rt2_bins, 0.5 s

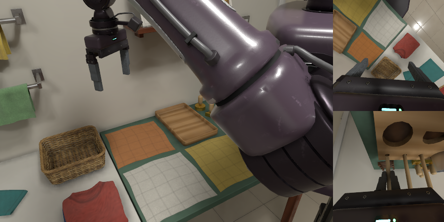R 172 -696 96, 68 -34 -65, 44 90 0, 11. L 512 -17 406, 0 0 -100, 0 100 0, 110. Base. Camera 102 451 648, 40 -76 -51, -89 -45 -4

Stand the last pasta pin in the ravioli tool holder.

0 129 128 121 128 128 128 255 128 128 128 128 128 128 0 128 128 128
